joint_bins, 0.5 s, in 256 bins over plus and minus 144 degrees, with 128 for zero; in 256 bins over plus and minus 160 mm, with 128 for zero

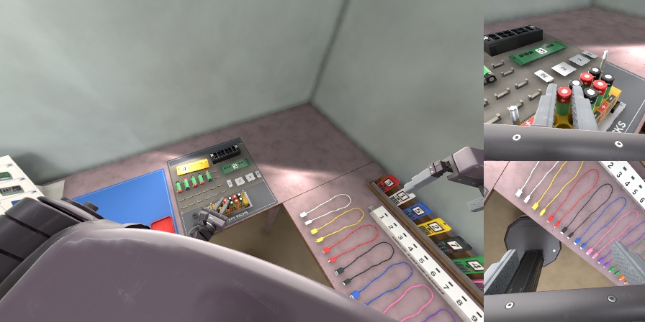R joints -19 130 25 116 -73 33 137, 418 -325 1256, 0 0 -100, 0 -100 0, 110. L joints -6 40 -75 85 64 -2 44, 379 201 876, 96 -8 -27, -9 -100 0, 17. Torso joints 907. Base. Head 20 54. Camera 122 24 1608, 54 20 -81, 34 -94 0

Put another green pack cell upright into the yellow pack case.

128 128 128 128 128 128 128 255 128 128 128 128 128 128 128 74 128 128 128 128 128 128
